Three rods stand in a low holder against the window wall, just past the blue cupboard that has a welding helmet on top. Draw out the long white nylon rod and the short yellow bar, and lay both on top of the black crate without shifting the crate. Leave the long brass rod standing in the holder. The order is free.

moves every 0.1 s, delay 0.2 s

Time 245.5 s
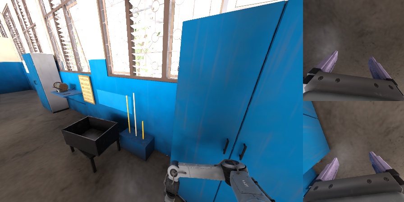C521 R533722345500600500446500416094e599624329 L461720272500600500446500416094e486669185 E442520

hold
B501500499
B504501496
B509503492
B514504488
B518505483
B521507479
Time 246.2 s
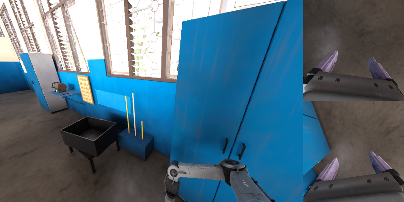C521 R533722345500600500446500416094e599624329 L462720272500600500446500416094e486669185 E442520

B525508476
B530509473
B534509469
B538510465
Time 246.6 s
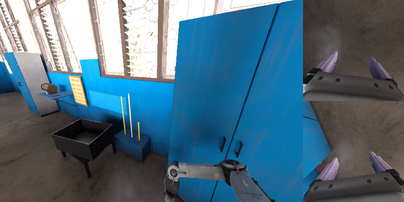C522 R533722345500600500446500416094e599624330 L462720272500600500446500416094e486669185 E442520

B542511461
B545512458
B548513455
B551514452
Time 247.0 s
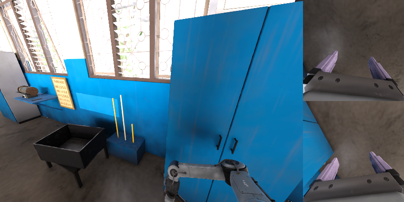C521 R533722345500600500446500416094e599624329 L462720272500600500446500416094e486669185 E442520

B554515449
B557515447
B560515445
B562516443
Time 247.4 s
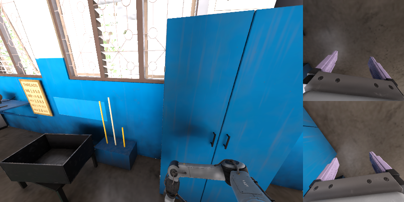C522 R533722345500600500446500416094e599624329 L461720272500600500446500416094e486669185 E442520

B564516441
B566517439
B567517437
B568517436
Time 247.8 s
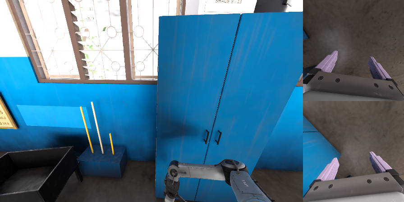C522 R533722345500600500446500416094e599624330 L461720272500600500446500416094e486669185 E442520

B570517436
B571518435
B571518434
B571518434
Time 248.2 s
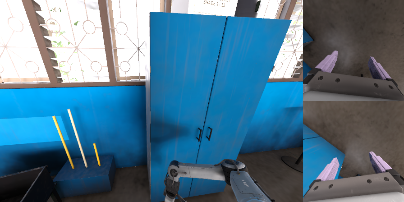C522 R533722345500600500446500416094e599624330 L461720272500600500446500416094e486669185 E442520

B572517434
B571517434
B570517435
B569518436
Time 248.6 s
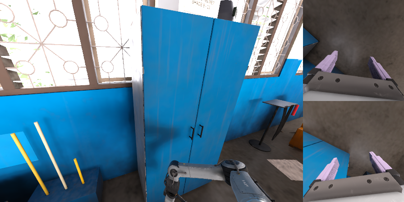C522 R533722345500600500446500416094e599624330 L461720272500600500446500416094e486669185 E442520

B568517437
B567517438
B565517439
B564516441
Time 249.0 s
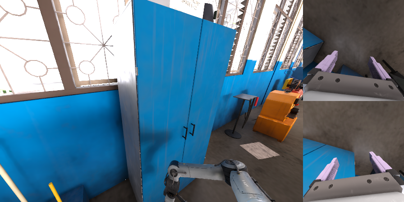C522 R533722345500600500446500416094e599624330 L461720272500600500446500416094e486669186 E442520

B561515443
B559515446
B556515448
B553514450
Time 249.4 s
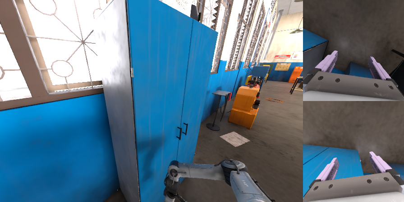C522 R533722345500600500446500416094e599624329 L461720272500600500446500416094e486669185 E442520

B550514453
B548513456
B544512459
B540511463
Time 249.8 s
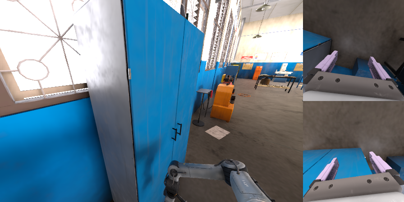C521 R533722345500600500446500416094e599624329 L461720272500600500446500416094e486669185 E442520

B536510466
B533509469
B529508473
B525507477
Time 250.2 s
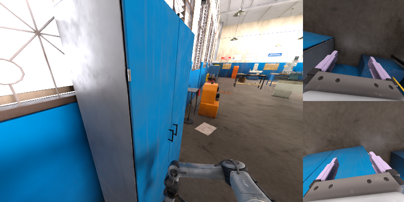C521 R533722345500600500446500416094e599624329 L461720272500600500446500416094e486669185 E442520

B520506481
B516505485
B512504489
B508503493
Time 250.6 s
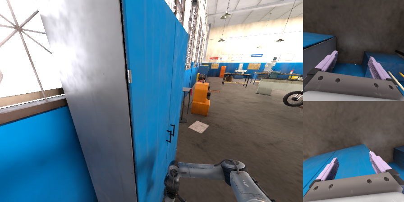C521 R533722345500600500446500416094e599624329 L461720273500600500446500416094e486669185 E442520

B503501497
hold
hold
hold
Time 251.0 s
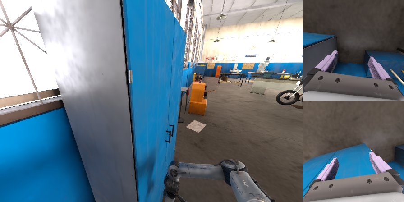C521 R533722345500600500446500416094e599624329 L461720272500600500446500416094e486669185 E442520

hold
hold
hold
hold
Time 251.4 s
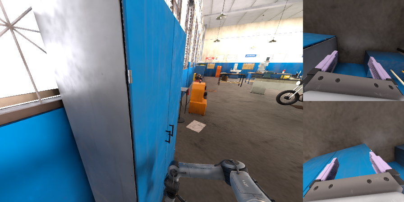C521 R533722345500600500446500416094e599624329 L461720272500600500446500416094e486669185 E442520

E511503
E533511
E563520
E594530
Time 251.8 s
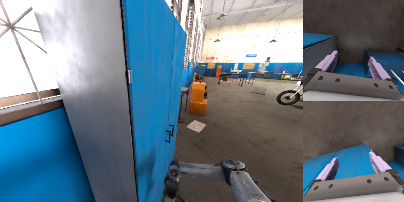C522 R534722345500600500445500416094e600624328 L462720273500600500445500416094e486669185 E442521

E621539
E641546
E653549
E654550
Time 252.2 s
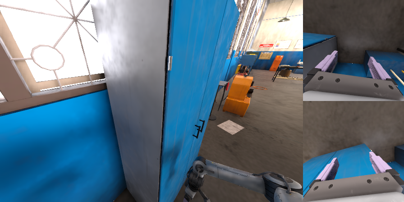C528 R573719326500600500419500441094e628622287 L480717283500600500419500441094e472667193 E463527

E647547
E630542
E605534
E574524
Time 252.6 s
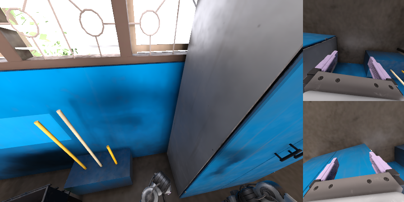C541 R618714260500600500400500504094e638617195 L519712284500600500400500504094e456662219 E501540

E542513
hold
hold
hold
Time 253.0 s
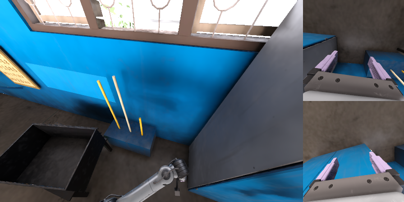C548 R621712215500600500409500541094e616614147 L538710274500600500409500541094e456659237 E523547

hold
hold
hold
R494504498 L495498504501500499500
R486509497 L490496508502500497500
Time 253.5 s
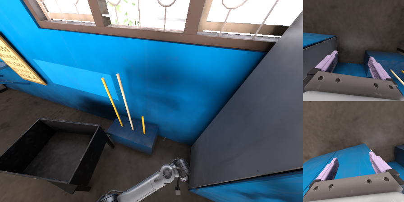C548 R621712212500600500410500543094e614614144 L539709273500600500410500543094e456659238 E524547

R477514496501500499500 L483495513503501495500
R472518495 L477493518504501494500
R464522494501499499500 L471490524506500492500
R458523496502499498500 L467489528507500491500
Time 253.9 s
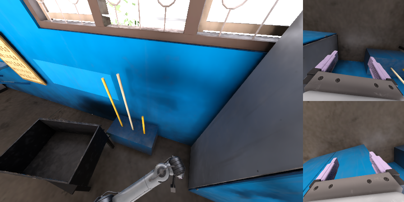C548 R614716211501600501410501543094e612616143 L534707278506600504410504544094e451661237 E524547

R456523498503499498500 L463488531508500491500
R456521500504499498500 L463488533508500491500
R458517504505499497500 L464488535509500492500
R460513507506499497500 L465488536510499492500
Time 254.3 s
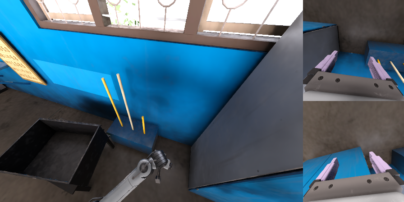C548 R596726210503600504409501541094e606623140 L519702291520597514411512544094e438663231 E524547

R461509510506498498500 L465488537510498493500
R463506513507498498500 L465489537510497494500
R465503518508498497500 L466489538510497494500
R467500521509498497500 L466490538511497495500
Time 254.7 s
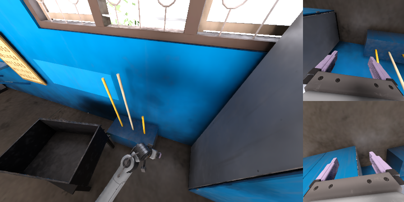C548 R578732214507599513408502539094e598630137 L504697308531591528412516545094e433663222 E524547

R468496525510498497500 L466490539511497495500e507500499
R470492527510498497500 L465490540511496496500e506500505
R472488531511498497500 L466491542511495497500
R474484534512498496500 L467492542512495497500
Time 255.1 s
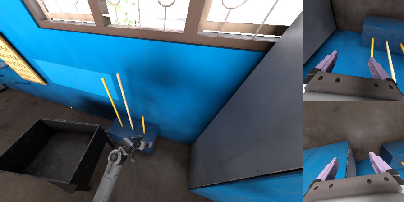C548 R563731223511596526407501537094e593635137 L489692325537582543411516544094e438662219 E524547

R475481537512498496500e495516524 L466492542512494497500
R477478540512498496500 L466492542512493498500
R480475542513497496500 L469492542512493499500
R482473543514497497500 L470493541512493499500
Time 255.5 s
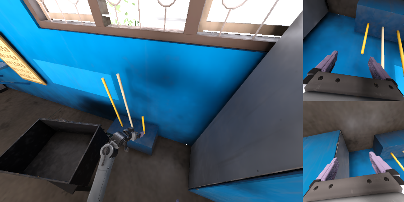C548 R551724239515589542406500533094e590642145 L474689344536571560409513539094e437663224 E524547

R485471543514498497500 L472495539511493499500
R486469543513498496500 L474495537511493500500
R488468544513497496500 L475495536511493501500
R489468543512497497500 L477496534510493501500
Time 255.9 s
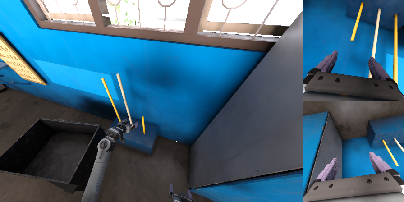C548 R544711258518578560404499529094e585650157 L461686362530559575405509531094e431663232 E524547

R491467542512498497500e491509527 L479497532509493500500
R492466543513498497500e492507528 L480497532510492501500
R493466543513497497500e492505526 L480497531509492501500
R494466541512497497500e493503525 L482497529509493501500
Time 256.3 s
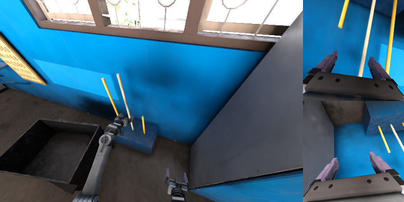C548 R539697277519564574403499525094e580654168 L451684377521547586402504522094e429662240 E524547

R495470535510498497500e495501523 L484498525508494501500
R496475529508498498500 L488499520506495501500
R497482522506499499500 L491499514504496501500
R499487515505499499500 L494500509503497500500
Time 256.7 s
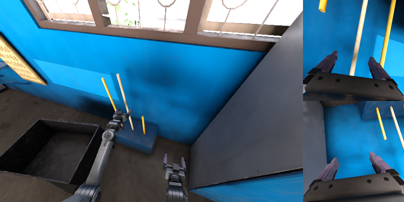C548 R537683294519550584402500522094e577656180 L444683390512535593401501512094e430661248 E524547

R499493507 L497500504
L499500501
R500500500 L500500500
R500500500
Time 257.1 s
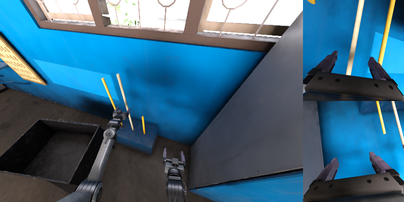C548 R537678300518545587402500521094e577656184 L442683394508532594400500509094e430660251 E524547

hold
R500503500 L500503500
R500507500e501507501 L500507500e502508499
R500512500e501514501 L500512500e502514499
R500516499e500518500 L501517499e501518499
R500520499e500519499 L501520500e500519500
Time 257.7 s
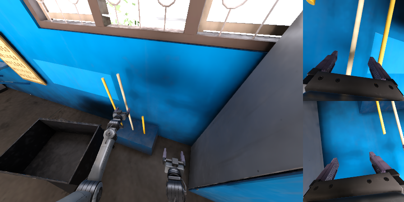C548 R537678300518545587402500520094e577656184 L441683394508532594400500509094e431660251 E524547

R500525500e500521499 L500525500e500520500
R500525500e499521499 L500525500e500520500
R500522500e499520500 L500522500e500520500
R500519500e500520500 L500519500e500520500
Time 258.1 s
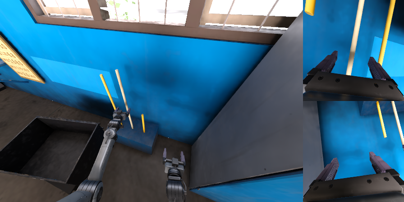C548 R537679300518545587402500520094e577656184 L442684394508532594400500509094e431660252 E524547

R500520500e500520501 L500519500e500520500
R500520500e500520500 L500520500e500520500
R500519500e500520500 L500520500e500520500
R500520500e500520500 L500520500e500520500
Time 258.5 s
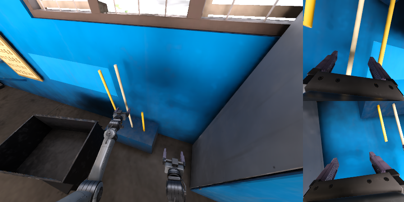C548 R537680300518545587402500520094e577656184 L442685394508532594400500509094e431660252 E524547

R500519500e500520501 L500519500e500520500
R500520500e500520500 L500520500e500520500
R500519500e500520500 L500519500e500520499
R500520500e500520500 L500520500e500520500
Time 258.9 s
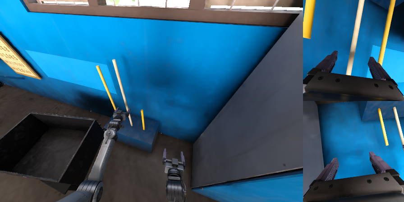C548 R537680300518545587402500521094e577656184 L442685394508532594400500509094e431660252 E524547

R500520500e500520500 L500521500e500520500
R500521500e500520500 L500521500e500520500
R500520500e500520500 L500519500e500520499
R500519500e500520500 L500518500e500520499
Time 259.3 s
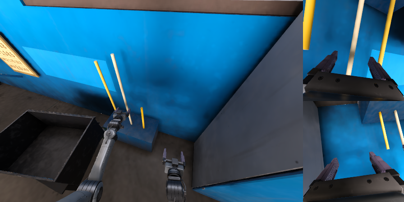C548 R537680300518545587402500520094e577656184 L442685394508532594400500509094e431660252 E524547

R500519500e500520500 L500519500e500520499
R500520500e500520500 L500521500e500520500
R500519500e500520501 L500520500e500520500
R500519500e500520501 L500519500e500520500
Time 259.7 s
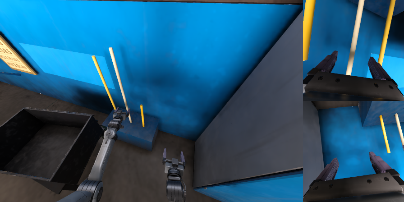C548 R537680300518545587402500520094e577656184 L442684394508532594400500509094e431660252 E524547

R500517500e500520501 L500517500e500520499
R500513500e500519501 L500513500e500520499
R500508500e500512501 L500508500e500513499
hold
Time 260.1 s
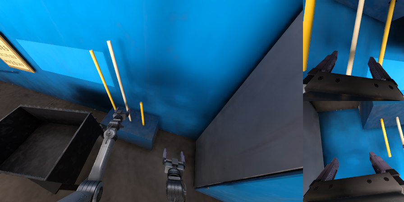C548 R537679300518545587402500521094e577656184 L442684394508532594400500509094e431660251 E524547

hold
L501503507500500500467
L501506515
R500501501 L502507521
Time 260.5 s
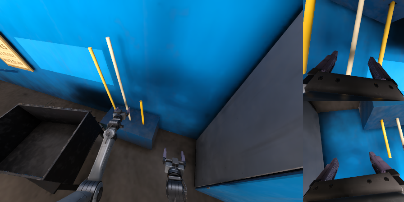C548 R537677300518545587402500520094e577656184 L442683394508532594400500509094e431660251 E524547

L502508525
L502509528
L503510530
L503509528500500501500
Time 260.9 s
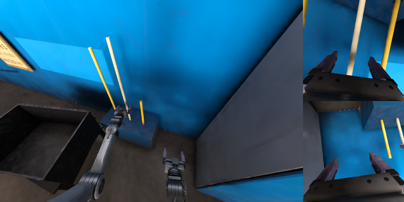C548 R537678300518545587402500520094e577656184 L443686402508532594400500509087e432657260 E524547

L503508523
L501506516500500500500
L501504510
L501503504
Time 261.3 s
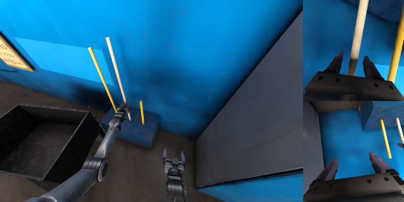C548 R537678300518545587402500520094e577656184 L444690414508532595400499509061e434649275 E524547

L500501501
hold
L500500500500500500460
L500500500500500500460
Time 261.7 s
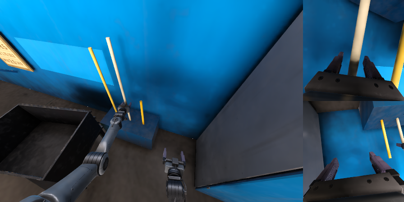C548 R537678300518545587402500520094e577656184 L444691417508532595400500509061e434646279 E524547

L500501500500500500460
hold
L500500499500500500460
L500499500500500500460
L500500500500500500470
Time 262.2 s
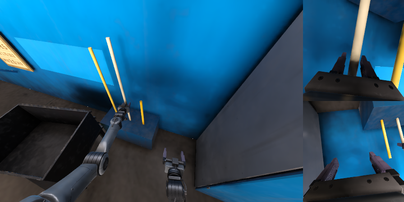C548 R537678300518545587402500520094e577656184 L444691417508532595400500509037e434646279 E524547

hold
hold
L500494500
L500487500
L499476501
